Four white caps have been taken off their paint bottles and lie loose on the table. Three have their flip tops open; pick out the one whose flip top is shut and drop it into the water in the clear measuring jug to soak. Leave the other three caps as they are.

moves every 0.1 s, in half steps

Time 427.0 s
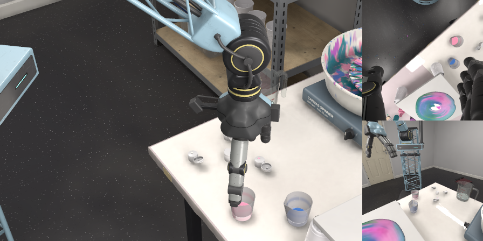C540 R516707461500600499525500597152t500408676i530590678m500590678r470590678e422571463

hold
R501502506500496500500t500503500i500497500m500497500r500497500
R499506516500492500500t500507500i500493500m500493500r500493500
R499516538500486500500t500510500i500490500m500490500r500490500
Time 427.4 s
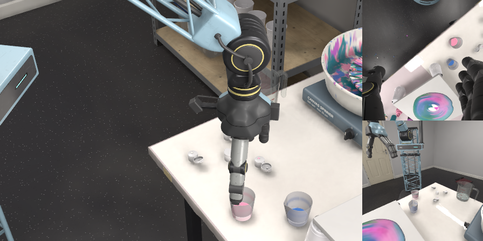C540 R516708464500600500522500598149t500413677i530585679m500585679r470585679e422571463

R499526561500478500500t500510499i500490499m500490499r500490499
R499536581500474500500t500509499i500490499m500490499r500490499
R499544593500474500500t500508500i500490500m500490500r500490500
R499546602500474500500t500507500i500489500m500489500r500489500
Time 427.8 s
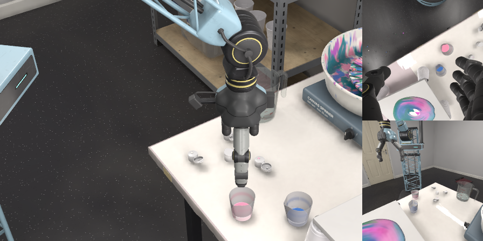C540 R516716481500600499504501600125t500423676i530572678m500572678r470572678e426573467

R499548604500474500500t500507500i500489500m500489500r500489500
R499548604500474500500t500507500i500489500m500489500r500489500
R497550601500474500500t500507499i500489500m500489500r500489500
R498552599500474500500t500508499i500489500m500489500r500489500
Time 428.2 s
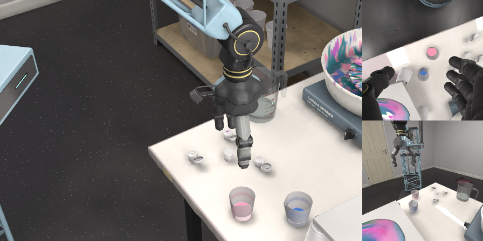C540 R515726502500600499485501599103t500431676i530558678m500558678r470558678e435577474

R498552599502474500500t500509500i500488500m500488500r500488500
R500554600502474500500t500510500i500488500m500488500r500488500
R500554598500472498500t500510500i500488500m500488500r500488500
R498556597500472498500t500510500i500488500m500488500r500488500
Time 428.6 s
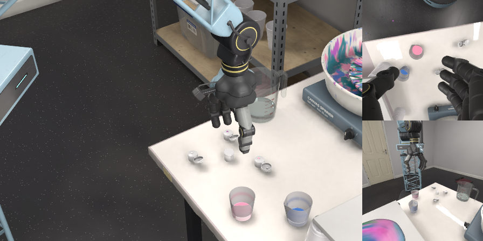C540 R515738522500600499466501594079t500442676i530544678m500544678r470544678e444584483

R496558597500474500500t500510500i500488500m500488500r500488500
R499562593502474500500t500510500i500495500m500495500r500495500
R501564594502474498500t500511500i500495500m500495500r500495500
R499566591500474498500t500512500
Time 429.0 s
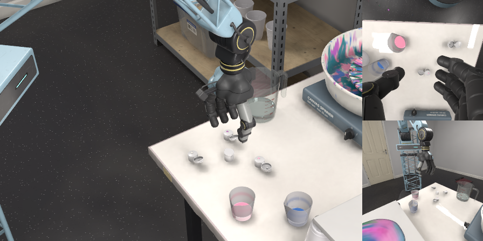C540 R515751542500600500449500586059t500453676i530536678m500536678r470536678e453593493

R497568589500474500500t500512500
R498572585500474500500t500503500i500497500m500497500r500497500
R499578581502474498500t500509498i500494499m500494499r500494499
R498582575502474498500t500502500i500501500m500501500r500501500
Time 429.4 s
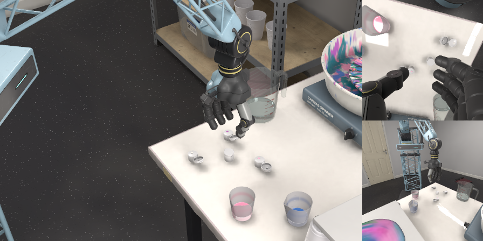C540 R514766560500600500434500575046t500462675i530531678m500531678r470531678e462606505

R498588567500474498500t500503500i500500499m500500499r500500499
R499586549500474498500i500503500m500503500r500503500
R498576532500474498500
R501556514502478498500
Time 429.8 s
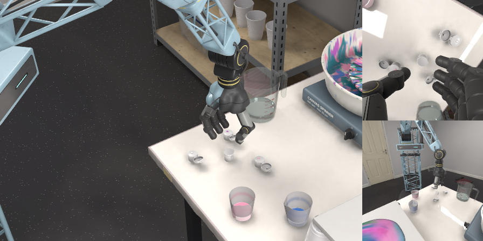C540 R514783569500600500421500561047t500463676i530534678m500534678r470534678e468621514

R499536504500486500500
R500518500500492500500
hold
R500500500
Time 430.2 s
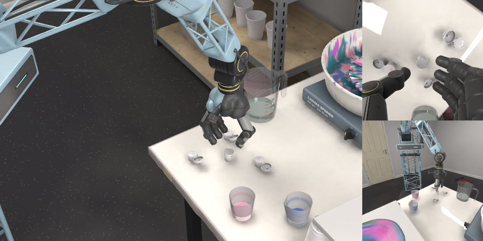C540 R514787569500600500418500557047t500463676i530534678m500534678r470534678e470626514

hold
hold
R500506498
R503516494
R503532494
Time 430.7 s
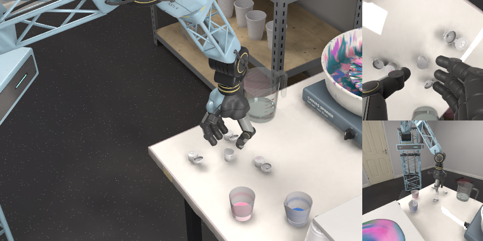C540 R514788569500600500418500557047t500463676i530534678m500534678r470534678e470627515

R503548494
R501554496
R500546498
R500532500t500504500i500497500m500497500r500497500
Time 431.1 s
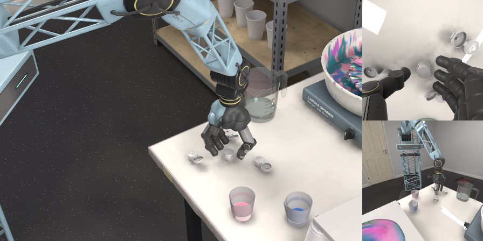C540 R515798568499600500418500557047t500463676i530534678m500534678r470534678e473635516

R500520500t500507500i500494500m500494500r500494500
Rt500510500i500490500m500490500r500490500
Rt500511500i500489500m500489500r500489500
R500500500t500501500i500501500m500501500r500501500
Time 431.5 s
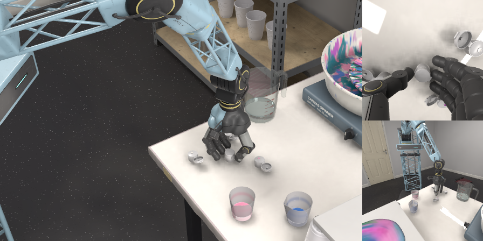C540 R515801568500600500418500557030t500472676i530525678m500525678r470525678e473637517

Rt500505499i500499500m500499500r500499500
Rt500508497i500498499m500496499r500498499
Rt500512497i500493499m500493499r500493499
Rt500510497
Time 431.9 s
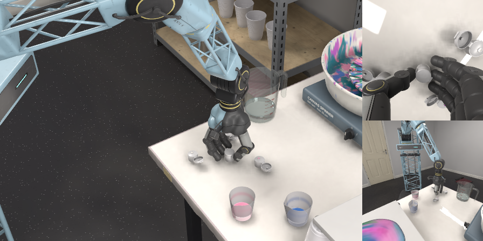C540 R515801568500600500418500557026t500476675i530523677m500526678r470523677e473637517

R500492498m500492498
R500482500i500497500m500489497r500497500
R502462502t500507498m500488497
R504442509
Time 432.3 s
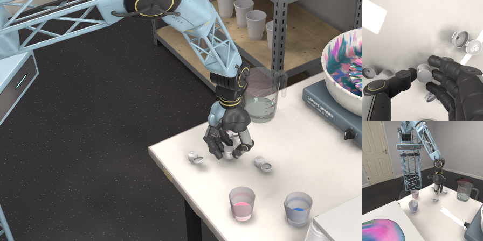C540 R515797569500600500418500557025t500478674i530518677m500527679r470518677e472634516

R511422516t500508498
R517412530i500499500m500488497r500499500
R523412541
R529418552
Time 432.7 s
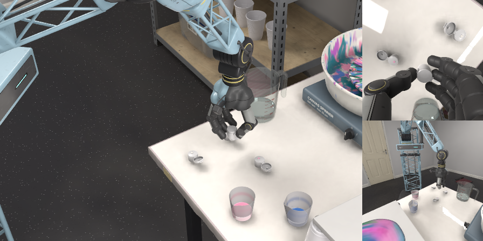C540 R518780574500600500418500557025t500478675i530517677m500527679r470517677e469624516

R535424562
R538434568
R544444571e501512529
R544454578
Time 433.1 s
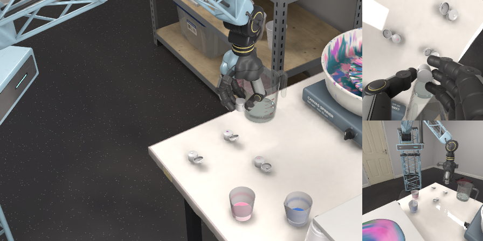C540 R526766588500600500418500557025t500478675i530517677m500527679r470517677e468622521

R548466580
R549476585
R547490584
R544504580
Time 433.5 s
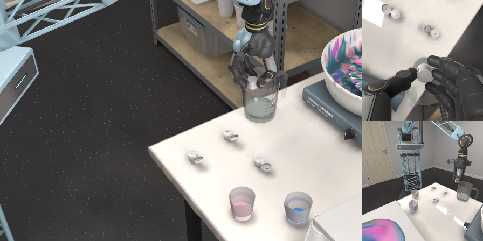C540 R536761605499600500418500557025t500478675i530517677m500527679r470517677e469632532

R537516564
R530524548
R518522532
R510516520
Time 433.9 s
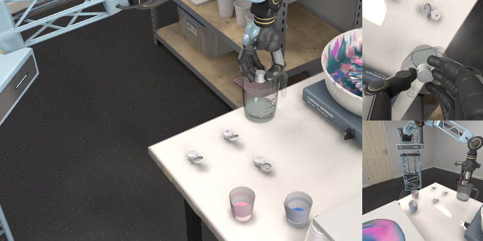C540 R542765616499600499418500557025t500478675i530517677m500527679r470517677e469644542

R506508509t500507498m500487496
hold
hold
R500500500
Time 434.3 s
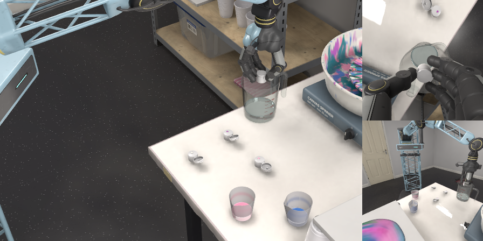C540 R543766617500600500418500557025t500478675i530517677m500527679r470517677e469646544

Rt500507498
Rt500503499m500494499
Rt500500499m500500501
Rt500499500i500501500m500501500r500501500
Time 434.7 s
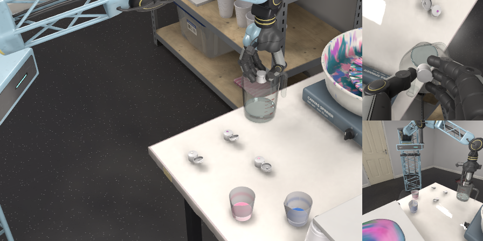C540 R543766617500600500418500557027t500477675i530517677m500528679r470517677e469646544

hold
Rt500499500i500502500m500501499r500502500
Rt500498500i500503500r500503500
Rt500494500i500507500m500505499r500507500
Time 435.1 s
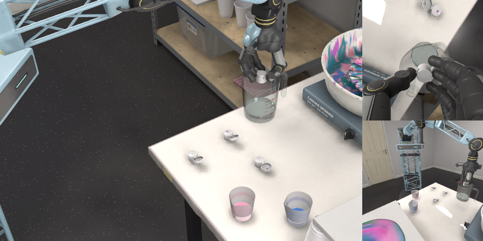C540 R543766617500600500418500557030t500475675i530519677m500529679r470519677e469646544

Rt500492501i500510501m500506500r500510501
Rt500493500i500509501m500504500r500509501
Rt500496500m500501500
Rt500498500m500498500
